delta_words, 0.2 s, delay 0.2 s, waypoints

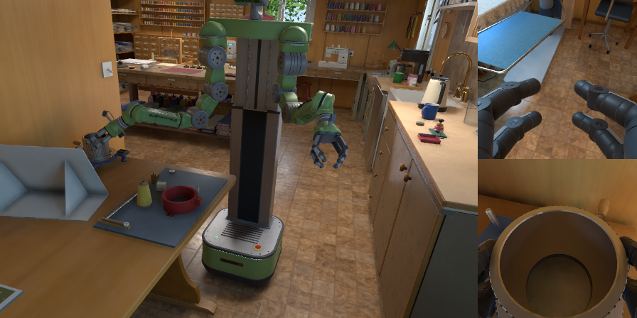R -655 577 1475, -81 58 -2, -3 0 100, 112, tips 19 -63 147, 18 65 147, -18 64 147, -18 -63 147. L 318 424 981, -2 57 -82, -100 0 2, 32, tips 18 24 147, 18 -24 147, -18 -24 146, -18 24 147. Base. Camera 706, 2 40 92, 100 -5 0

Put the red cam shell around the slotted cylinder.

R right 1 up 1 tipaway 0 open 14t500485497i500513498m500514497r500485497 L left 1 tipaway 0 open 1i500499499m500499500r500500500 B500500500
